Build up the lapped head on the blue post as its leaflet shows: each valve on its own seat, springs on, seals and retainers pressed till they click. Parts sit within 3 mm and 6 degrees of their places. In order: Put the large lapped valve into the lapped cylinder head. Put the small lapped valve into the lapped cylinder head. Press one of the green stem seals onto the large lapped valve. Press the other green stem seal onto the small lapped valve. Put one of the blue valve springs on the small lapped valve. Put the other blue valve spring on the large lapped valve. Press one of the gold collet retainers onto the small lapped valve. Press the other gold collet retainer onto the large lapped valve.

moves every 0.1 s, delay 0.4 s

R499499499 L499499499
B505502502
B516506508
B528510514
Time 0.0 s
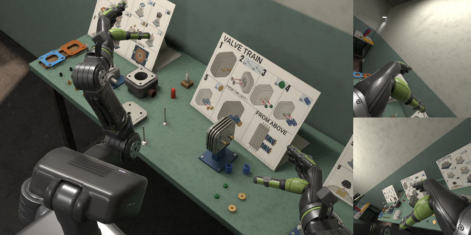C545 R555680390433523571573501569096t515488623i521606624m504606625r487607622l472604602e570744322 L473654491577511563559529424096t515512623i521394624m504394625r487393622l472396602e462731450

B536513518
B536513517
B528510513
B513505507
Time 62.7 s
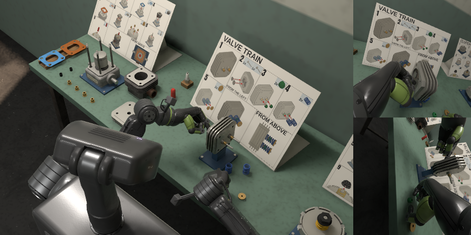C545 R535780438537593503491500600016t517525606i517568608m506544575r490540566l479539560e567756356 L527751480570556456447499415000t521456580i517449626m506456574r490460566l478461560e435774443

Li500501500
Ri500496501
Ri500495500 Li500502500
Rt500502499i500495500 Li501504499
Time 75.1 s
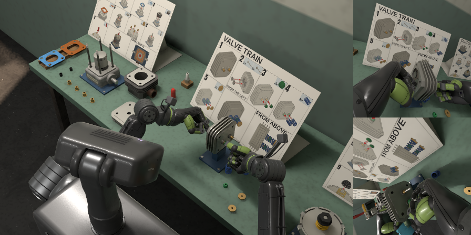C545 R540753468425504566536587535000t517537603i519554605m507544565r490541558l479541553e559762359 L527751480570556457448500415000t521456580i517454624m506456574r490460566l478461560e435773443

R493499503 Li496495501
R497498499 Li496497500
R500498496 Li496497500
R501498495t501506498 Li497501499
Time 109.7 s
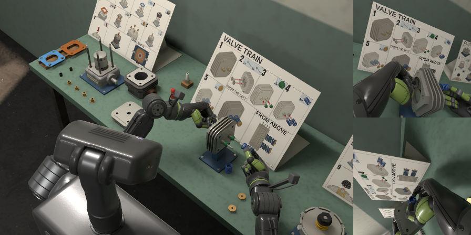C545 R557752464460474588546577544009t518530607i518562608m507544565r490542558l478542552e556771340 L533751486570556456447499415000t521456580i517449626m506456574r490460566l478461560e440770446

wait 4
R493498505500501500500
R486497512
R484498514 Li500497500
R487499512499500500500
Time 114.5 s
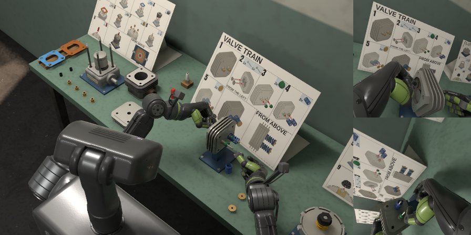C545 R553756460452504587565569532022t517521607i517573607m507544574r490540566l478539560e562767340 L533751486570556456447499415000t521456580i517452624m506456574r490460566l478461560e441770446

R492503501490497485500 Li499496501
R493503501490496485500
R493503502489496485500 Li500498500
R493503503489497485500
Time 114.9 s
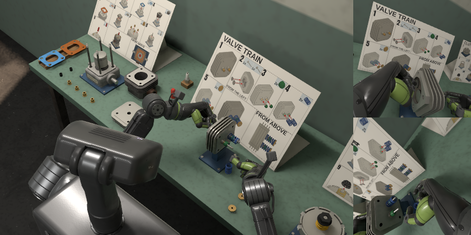C545 R551759458451529582577558526022t517521606i517573607m507544574r490540566l478539560e565762344 L533751486570556456447499415000t521456580i517452624m506456574r490460566l478461560e440770446

R492502503490497486500 Li499497500
R492503503490497486500 Li499496501
R493503503490496485500 Li499495501
R493503503490496485500e499485522 Li499495501
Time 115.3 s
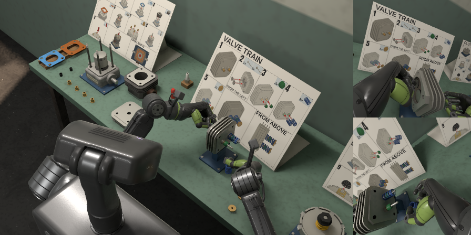C545 R548762459455549575586545523022t517521606i517573607m507544574r490540566l478539560e568757351 L533751486570556456447499415000t521456580i517451625m506456574r490460566l478461560e440770446

R494503502489497485500e499484522 Li499495501
R494503502489497485500 Li499494501
R495503502490497486500
R496503502491497487500 Li499494501
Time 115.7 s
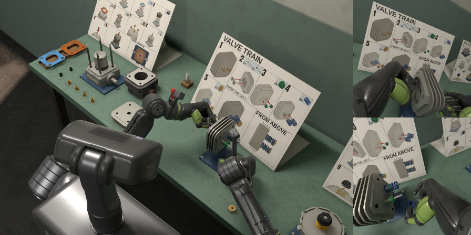C545 R545764460466571562594526522022t517521606i517573607m507544574r490540566l478539560e567753360 L533751486570556456447499415000t521456580i517452625m506456574r490460566l478461560e440770446

R497503501493497490500 Li499494501
R498501500495498493500
R499500499497499496500 Li499494501
hold
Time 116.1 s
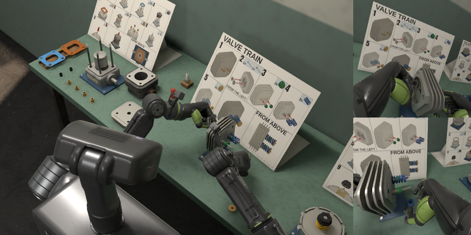C545 R543767461478584549597511523022t517521606i517573607m507544574r490540566l478539560e566747369 L533751486570556456447499415000t521456580i517451625m506456574r490460566l478461560e440770446

hold
hold
R503505501
R506511503
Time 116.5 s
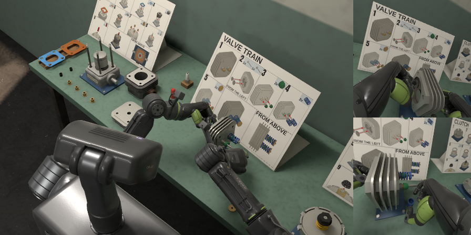C545 R543768462489591540596500526022t517521607i517573607m507544574r490540566l478539560e564744374 L533751486570556456447499415000t521456580i517450625m506456574r490460566l478461560e441770446

R506514502
R503512500
R501510499
R500508499
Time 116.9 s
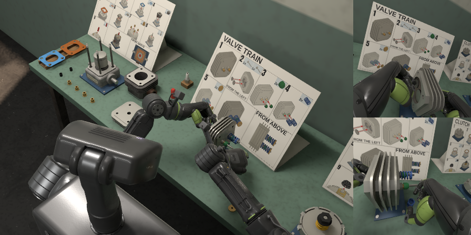C545 R543769462489591540596500527022t517521606i517573607m507544574r490540566l478539560e564744373 L533751486570556456447499415000t521456580i517449625m506456574r490460566l478461560e441770446

Li499496501
hold
R500499498
Rt500505500i500495500 Li500498500
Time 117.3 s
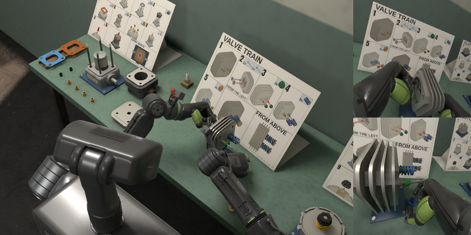C545 R545775463489591540596500527022t517521606i517573607m507544574r490540566l478539560e564747372 L533751486570556456447499415000t521456580i517449625m506456574r490460566l478461560e441770446

hold
R500499499i501495500 Li500499500
Ri501495500
Rt501501500i501495500
Rt500502500i500495500
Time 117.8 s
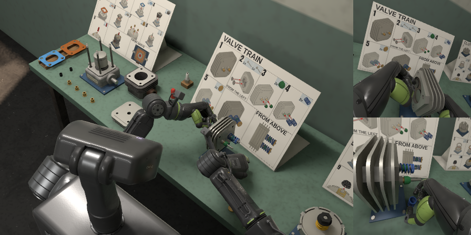C545 R545776463489591540596500526020t517522607i517572607m507544574r490540566l478539560e563747372 L533751486570556456447499415000t521456580i517448626m506456574r490460566l478461560e441770446

Rt500503500i500495500 Li499496501
Rt500504500i500495500
Rt500501499i500499499
Rt501503498i501497498m500500497r500500497l501501498
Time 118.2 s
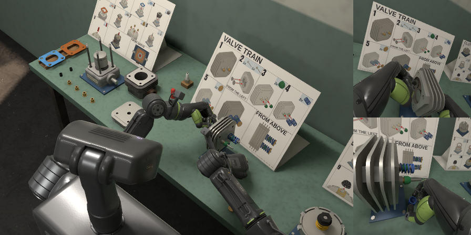C545 R545776463489591540596500526013t517527607i518565608m507544574r490540566l478539560e563747372 L533751486570556456447499415000t521456580i517451625m506456574r490460566l478461560e441770446

R500498499
R500495499t501504498i501495498m500500497r500500497l501500497e503495501
R500491499t500503499m500500497r500500497l500500497
R500488498m500500497r500500497
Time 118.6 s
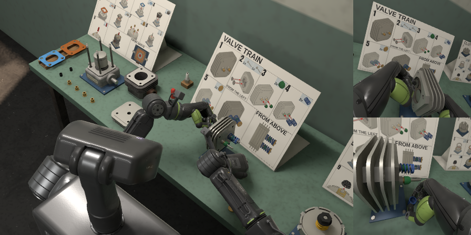C545 R545776463489591540596500526010t517528607i518562608m507544574r490540566l478539560e563747372 L533751486570556456447499415000t521456580i517450625m506456574r490460566l478461560e440770446

R500485499m500500497r500500497l500500498
R500485499m500500497r500501497l500501498
R500489499
Rm500500497l500501498
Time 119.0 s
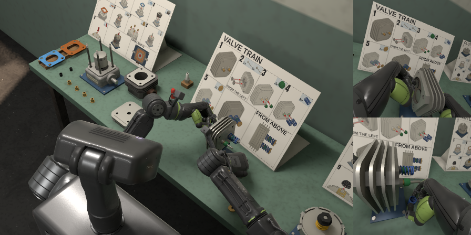C545 R545774463489591540596500526009t518529607i518563608m507544570r490540562l479539556e564746372 L533751486570556456447499415000t521456580i517450625m506456574r490460566l478461560e440770446

hold
Rm500501498r500501499l500501499
hold
R500497498501500501500
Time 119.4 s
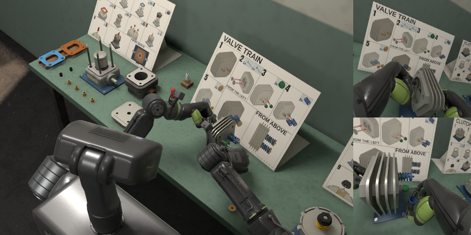C545 R545769463489591540596500526009t518529607i518563608m507544566r490541559l478540554e564744373 L533751486570556456447499415000t521456580i517450625m506456574r490460566l478461560e440770446

R501494498502501502500
R502491497504502505500
R503490495506502509500
R504490494508502512500
R505490493510503514500
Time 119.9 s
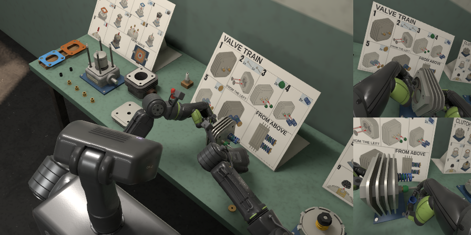C545 R545769463488591540596501527009t518529607i518563608m507545564r490542558l478541552e565744373 L533751486570556456447499415000t521456580i517450625m506456574r490460566l478461560e441770446

R506490493510503515500e508508480
R505491493510503515500
R505492494510503515500
R505492494510503515500
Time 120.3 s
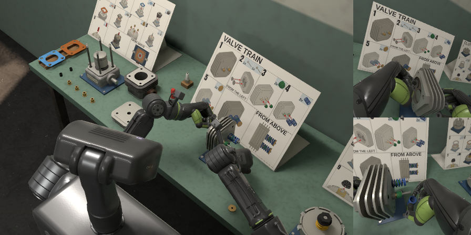C545 R546765462478584550596512524009t518529607i518563608m507545564r490542558l478541552e566746369 L533751486570556456447499415000t521456580i517450625m506456574r490460566l478461560e441770446

R506492494510503515500
R505493494510503515500
R505494495510503514500
R504494495511503515500e499511481
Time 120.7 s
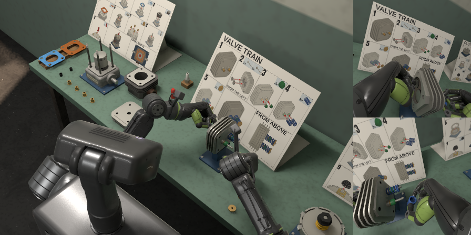C545 R547761460463569563593530522009t518529607i518563608m507545564r490542558l478541552e569750361 L533751486570556456447499415000t521456580i517450625m506456574r490460566l478461560e440770446

R504494495511504515500e498510482
R504494495510504515500t499502499r499501499
R503495496510503515500
R503496497510503514500
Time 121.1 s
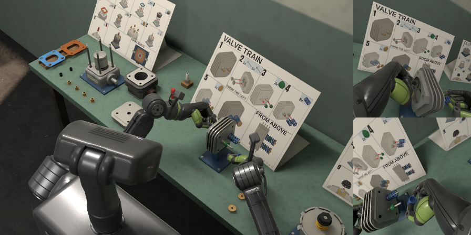C545 R549758459454552572587544523009t518530607i518563608m507545564r490542558l478541552e568756352 L533751486570556456447499415000t521456580i517450625m506456574r490460566l478461560e440770446

R503496497510503514500
R502496498510503515500
R501497498511503515500
R500498499511503515500
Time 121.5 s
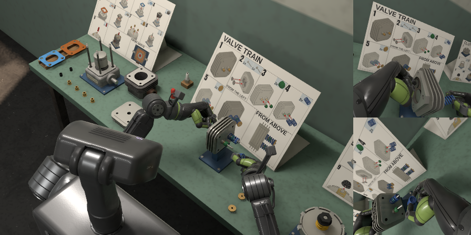C545 R550755458449529581576559527009t518530607i518563608m507545564r490542557l478542552e567761345 L533751486570556456447499415000t521456580i517450625m506456574r490460566l478461560e440770446

R500499499510503515500 Li500497500
R500499499509503514500e487511493
R500499500508503511500
R500500500506503509500
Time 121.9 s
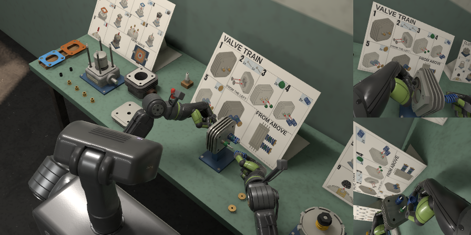C545 R551753457450502586562570534009t518530607i518563608m507545564r490542557l478542552e562767339 L533751486570556456447499415000t521456580i517450625m506456574r490460566l478461560e440770446

R499499500504502506500
R500499499 Li499496501
hold
hold
